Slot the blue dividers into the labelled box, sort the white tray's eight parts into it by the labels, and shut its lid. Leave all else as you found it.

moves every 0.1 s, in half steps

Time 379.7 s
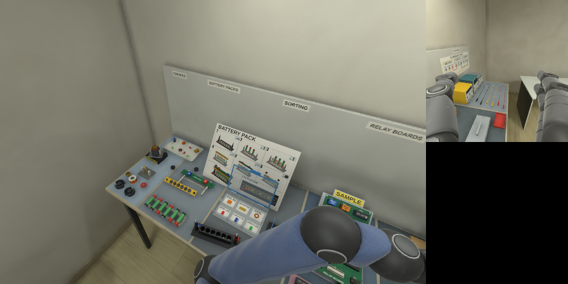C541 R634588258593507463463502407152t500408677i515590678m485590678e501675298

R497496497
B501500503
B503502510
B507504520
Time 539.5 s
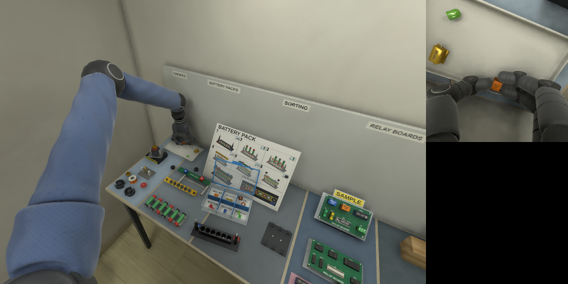C541 R455706492506600504404505527012t500480659i515511659m485518660e415560396

Rt500501500i500499501
Rt500503499i500500499m500498500
Rt500505498i500500499m500497499
hold
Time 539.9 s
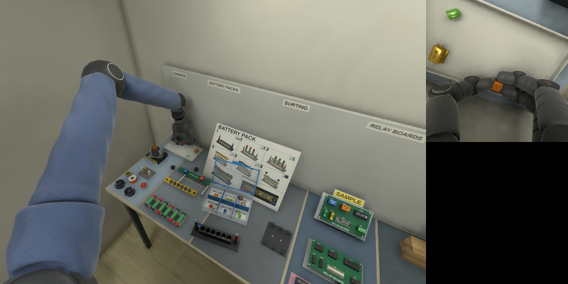C541 R455706492506600504404505527009t500482658i515509659m485518660e415560396

Ri500499500m500497499
Rt500502499
Rt500501500i500500501m500498500
hold
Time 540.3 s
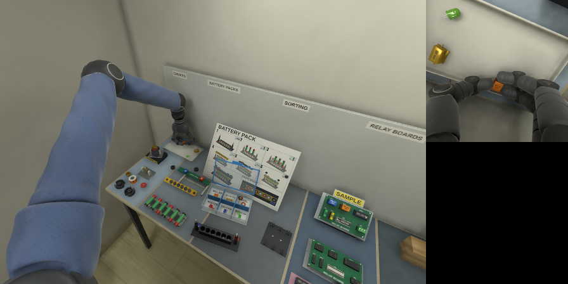C541 R455706492506600504404505527008t500482658i515509659m485518660e415560396

Rm500498499
hold
hold
R499498496
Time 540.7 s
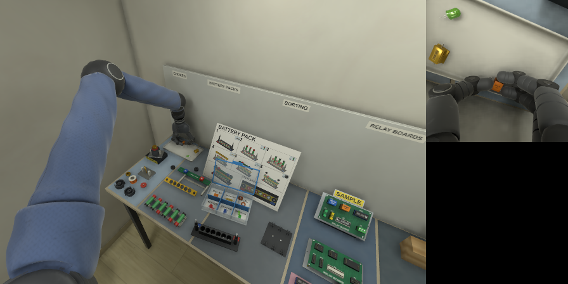C541 R455706492506600504404505527008t500482658i515509659m485518660e415560396

hold
hold
Rt500502499i500499499m500497499
hold
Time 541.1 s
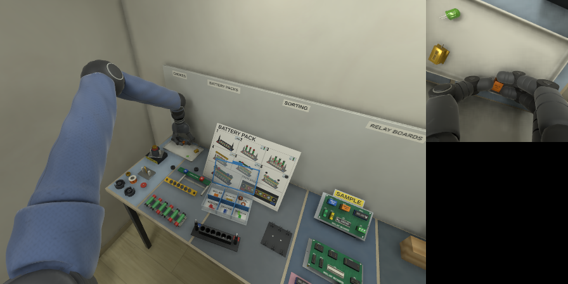C541 R455706491506600504404505527008t500482658i515508659m485517660e415560396

R500494497t500503499
R500486497t500502499
R500476497i500500501
R500466497
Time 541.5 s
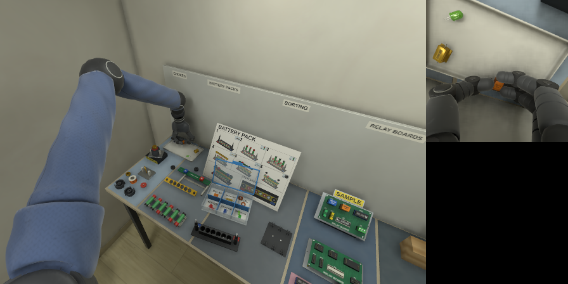C541 R455703492506600504404505527006t500483658i515508659m485516659e415558395

R500460497t500501500
R499456496
R499462496m500498500
R500478497t500502500i500499500
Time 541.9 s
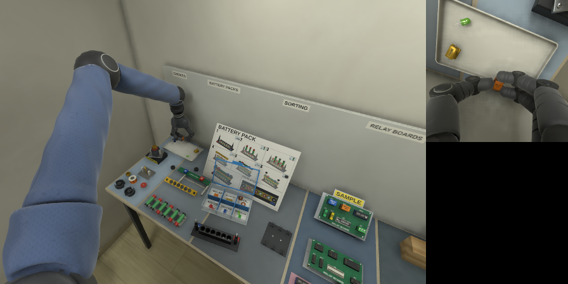C541 R455696491506600504404505527006t500483659i515508660m485516660e414552393

hold
Rt500502499
Rt500502499m500497499
R500480494504500501500i500499500
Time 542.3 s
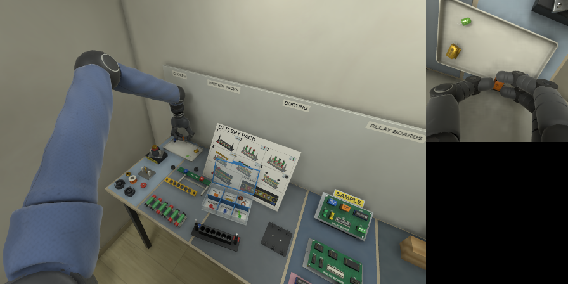C541 R455696491506600504404504527006t500484659i515508660m485516660e414552393

R501450487510500501500
R502434469521500501500
R505436443534500502500
R508442426541502501500
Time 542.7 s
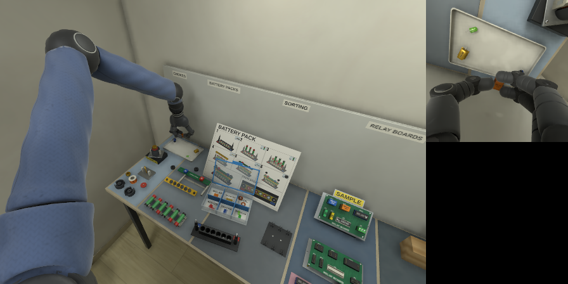C541 R456683484504597523404497527005t500484659i515507660m485516660e406538386

R516458404534502500500
R520480382520502500500
R525494371508502500500
R527498372499502499500
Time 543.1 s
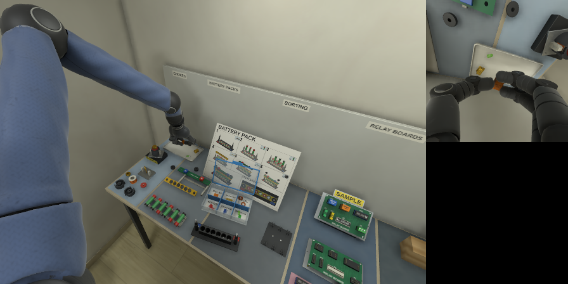C541 R461679459504593537404493528005t500484659i515507660m485516660e398524375

R532498372494504497500
R541496375493504499500t500503498e510480490
R551496379493504499500i500499499m500497499e525482497
R562498385491504497500t500504498e531488502
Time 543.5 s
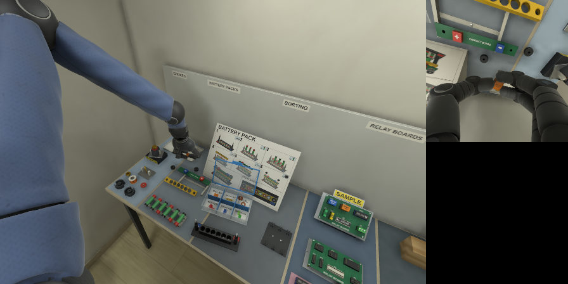C541 R471679433507594533405496531005t500484659i515507659m485516660e398517371

R571500390493502496500m500496499
R579498396493502496500
R587498403491504497500
R591498407487504499500i500499500e570504518
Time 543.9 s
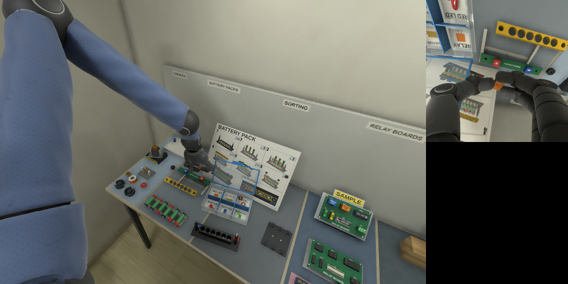C541 R489679411510595528406500533005t500484659i515507659m485516661e407516373

R591512413473504505500e587514526
R585528418459502513500
R563550441461502515500
R538568467472502512500
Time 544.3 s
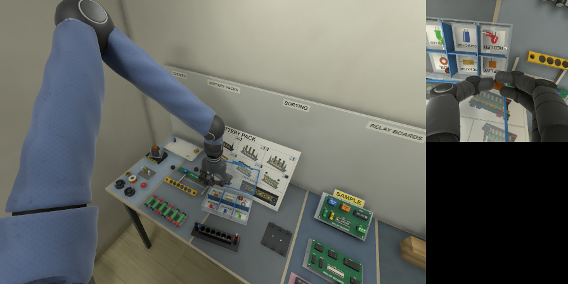C541 R504686397503600506406500534004t500484659i515506659m485516661e426521379

R514566486485500507500t500503498
R504550493
R499526496i500501500
hold
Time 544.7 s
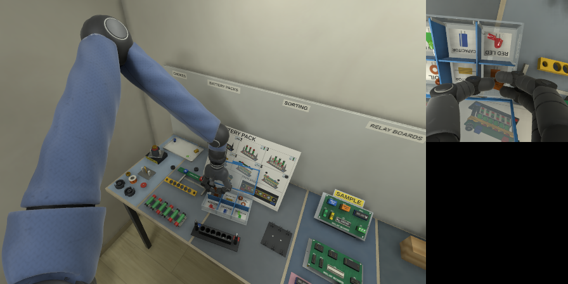C541 R506698395499600499406500534004t500484659i515506659m485516661e432530385

hold
hold
Rt500502499m500497498
hold
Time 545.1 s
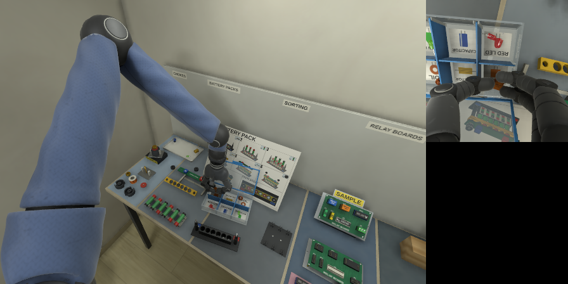C541 R506698395499600500406500534005t500484659i515507659m485516660e432530385

Ri500499500
hold
hold
Rt500501499m500498499
R500498500t500501500i500501500m500499500
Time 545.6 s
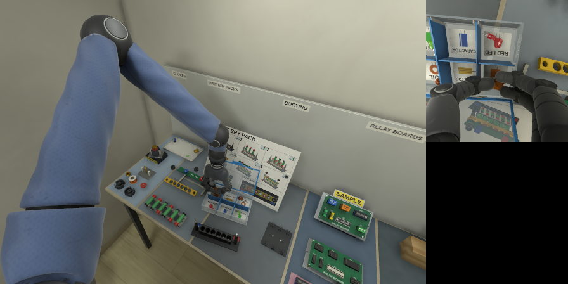C541 R506698396499600500406500534005t500484659i515506659m485516660e432530385

Rt500499500i500502500m500501500
Rt500497500i500503500m500503500
Rt500496500i500504500m500504500
Rt500496500i500504500m500504500
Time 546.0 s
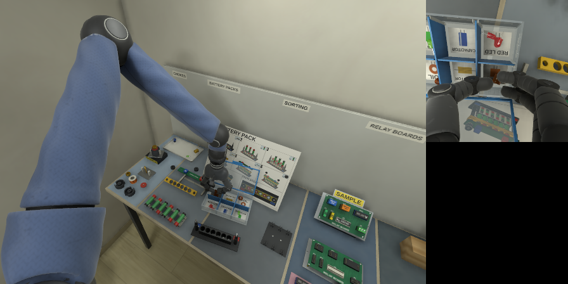C541 R506698396499600500406500534011t500481659i515510659m485519660e432530385

Rt500499500i500508501m500501500
Rm500498500
hold
Ri500503500
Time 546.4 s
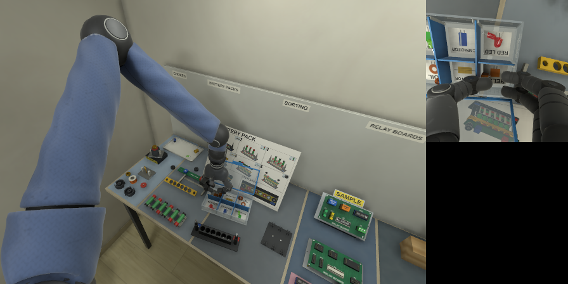C541 R506698396499600500406500534015t500480659i515517660m485518660e432530385

R500486497
R500458497501502499500
R489430503507502496500
R465414519521504490500e437438458
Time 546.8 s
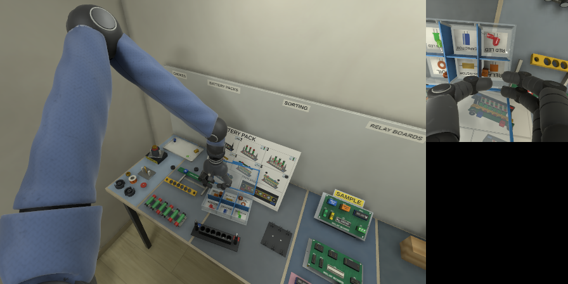C541 R504688397502600504406500535015t500480659i515518660m485518660e428524382

R438420537534506485500e416438451
R416448555538508487500e410462460
R405478569534508494500e419486474
R405492580521508501500e435500484
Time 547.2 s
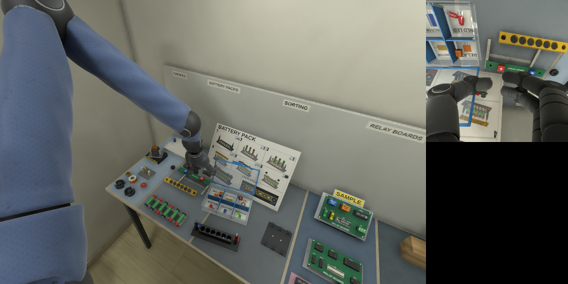C541 R488679408509596526408498540015t500480659i515518660m485518660e409514372

R415494590510510507500e452506492
R432494601507510507500e472512500
R453494611507508507500
R473492619507508507500
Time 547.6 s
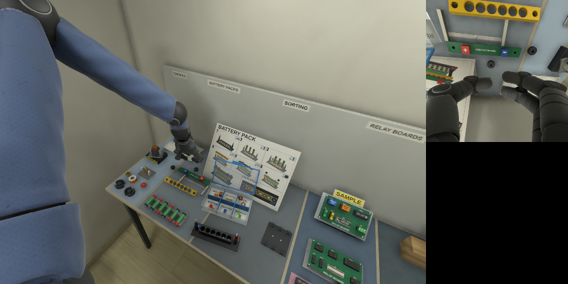C541 R472678434507594532412491547015t500480659i515518660m485518660e401515370

R490492622500510506500
R506492623484510504500
R514492617469508503500
R518492604459506502500
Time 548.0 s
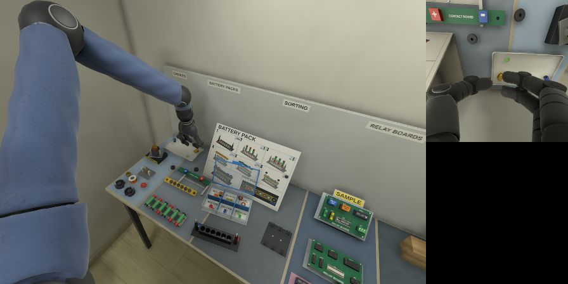C541 R472677457506598520415495553015t500480659i515518660m485518660e407522377

R519492589459506502500
R518492571470504499500
R516492555482504499500
R507492530
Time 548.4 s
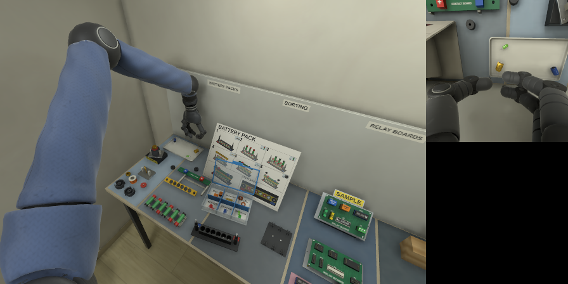C541 R476677475507600494418509556015t500480659i515518660m485518660e422534387

hold
hold
hold
hold
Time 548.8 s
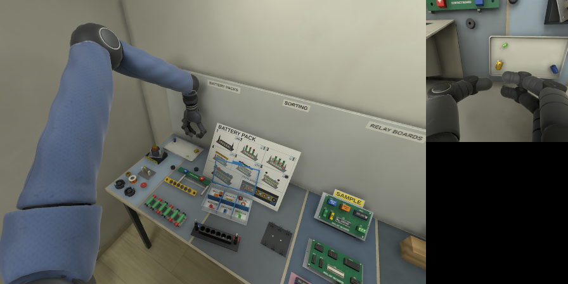C541 R476676475507600495418509556015t500480659i515518660m485518660e423534387

hold
hold
R501498496
hold
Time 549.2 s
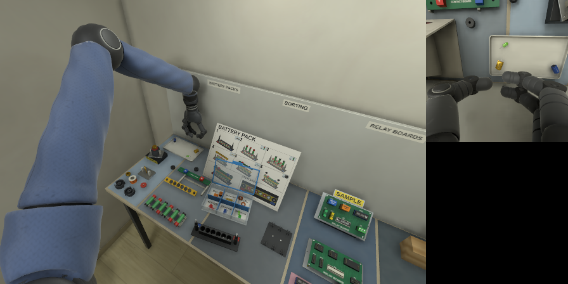C541 R477677475507600495418509556015t500480659i515518660m485518660e424535387

hold
hold
R499518496499498499500t500493500i500507500m500507500
R499540496497496497500
R499556496499496496500
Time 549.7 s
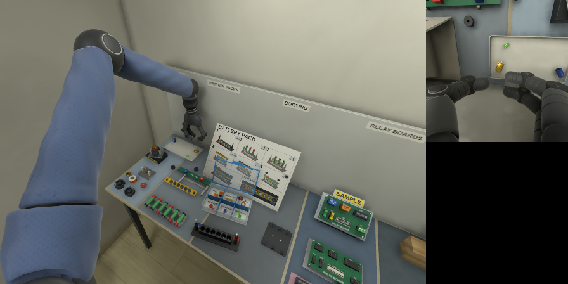C541 R476683475508599494417510555026t500475659i515524660m485523660e423538389

R499560496499496496500i500502500
R499560493497496494500
R499558493499496496500
R499552493499496496500
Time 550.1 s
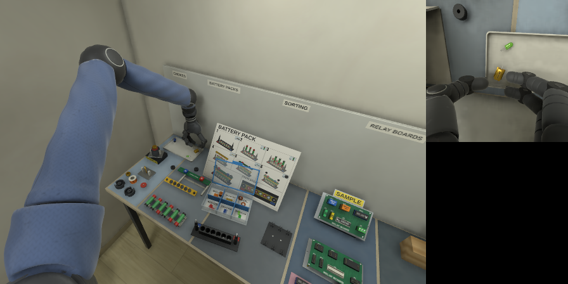C541 R476697474512599492416514552029t500473659i515525660m485525660e420548393

R500546494
R499536496
R499526499
R492516503
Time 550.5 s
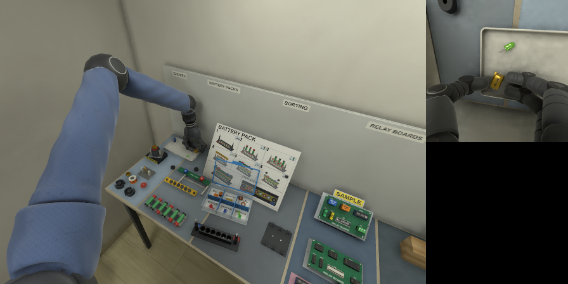C541 R476705474513599492416515551029t500473659i515525660m485525660e419555395

R487508504
R490502502
hold
Ri500502501
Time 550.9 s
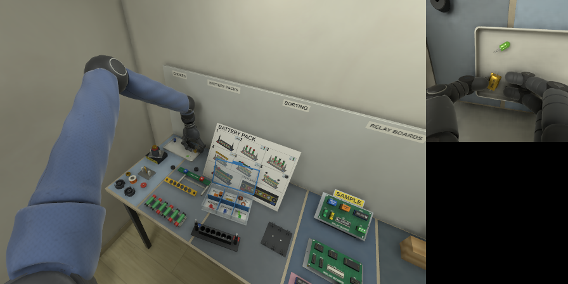C541 R474706475513599492416515552027t500473659i515523659m485523659e419556395

Rm500503501
Rt500506499i500497501m500498501
Ri500496501m500497501
Rt500505500m500497501
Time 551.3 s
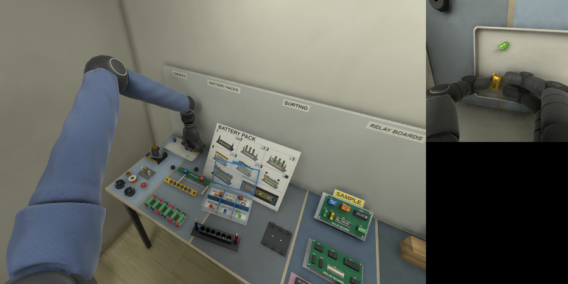C541 R474706475513599492416515551020t500478658i515520659m485520659e419556395

R501500496499500499500t500503500i500496501m500496501
Rt500503500i500496501m500496501
Rt500503500i500496501m500496501
Rt500499500i500499501m500496501
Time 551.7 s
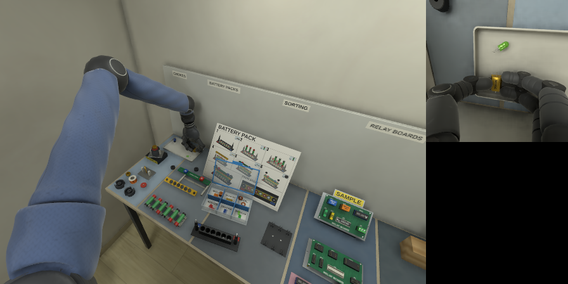C541 R474706475513599492416515551014t500481659i515517660m485517660e419556395

Rt500500499i500500499m500501500
R501500496t500502498i500499499m500499499
Rm500500499
Rt500503499i500498500m500499500
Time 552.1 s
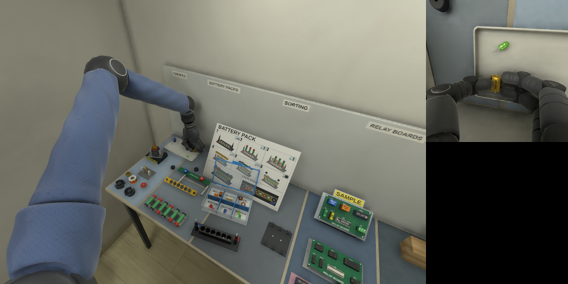C541 R474706475513599492416515551013t500481657i515516659m485516659e419556395

hold
hold
R501492496m500498500
R501484496
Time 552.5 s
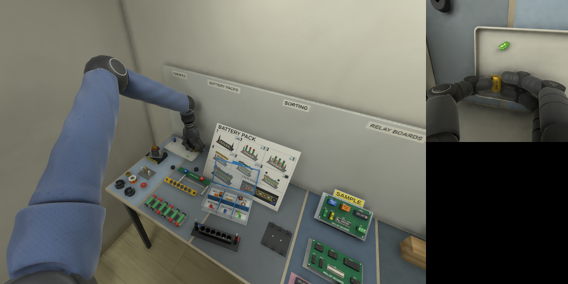C541 R474705475513599491416516551012t500482657i515516660m485516659e419556395

R500472497i500497499
R499460496m500498499
R499454496t500502500
R499456496
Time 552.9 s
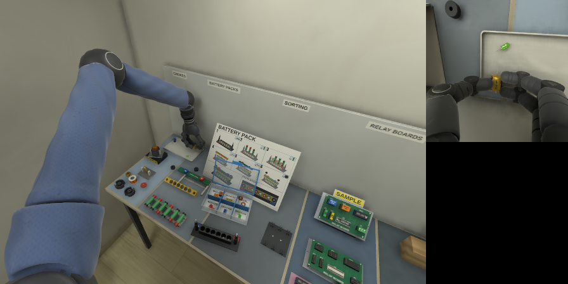C541 R474698475513599492416515551011t500482658i515515660m485515659e418551394

R499470499m500498499
R501488499
hold
hold
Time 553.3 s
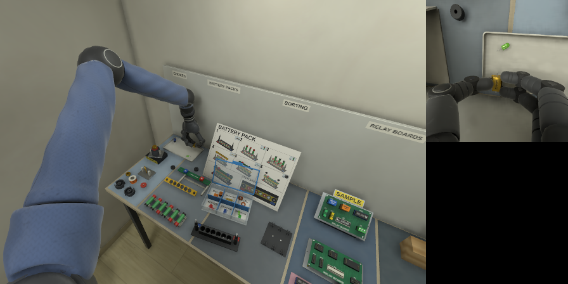C541 R474696475513599491416516551011t500482658i515515660m485515659e418549393

hold
hold
R499494496
R499492496
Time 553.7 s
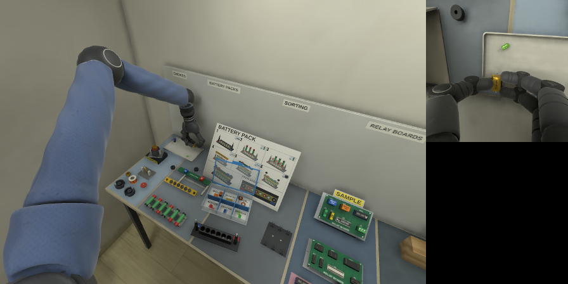C541 R474695475513599491416516551011t500482658i515515660m485515659e418549393

hold
hold
hold
R500466492
R500438480503498500500
